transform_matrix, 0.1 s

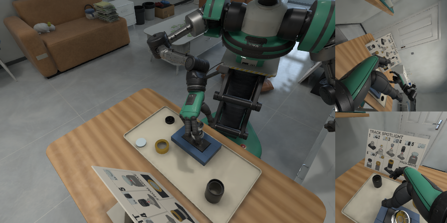R 614 -57 188, 15 52 -84, 97 -24 2, 75, tips 15 2 125, 24 91 126, 7 95 125, -10 40 66, -22 39 59. L 495 239 334, 12 -98 17, -95 -6 32, 96, tips 15 12 123, 21 -106 124, 4 -106 125, -13 -107 122, -28 -104 102. Base. Camera 991 11 667, -62 -33 -71, -44 90 -3
right matrix: 0.190 0.971 0.146 0.614 0.823 -0.238 0.515 -0.057 0.535 0.022 -0.845 0.188; gripper: 0.075; thumb: 0.015 0.002 0.125; index: 0.024 0.091 0.126; middle: 0.007 0.095 0.125; ring: -0.010 0.040 0.066; little: -0.022 0.039 0.059
left matrix: 0.301 -0.946 0.119 0.495 0.201 -0.059 -0.978 0.239 0.932 0.318 0.172 0.334; gripper: 0.096; thumb: 0.015 0.012 0.123; index: 0.021 -0.106 0.124; middle: 0.004 -0.106 0.125; ring: -0.013 -0.107 0.122; little: -0.028 -0.104 0.102
base: 0.000 0.000 0.000

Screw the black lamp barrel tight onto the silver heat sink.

right matrix: 0.079 0.992 0.098 0.634 0.890 -0.114 0.442 -0.040 0.450 0.052 -0.892 0.180; gripper: 0.072; thumb: 0.015 0.004 0.125; index: 0.024 0.089 0.126; middle: 0.007 0.091 0.125; little: -0.021 0.039 0.060
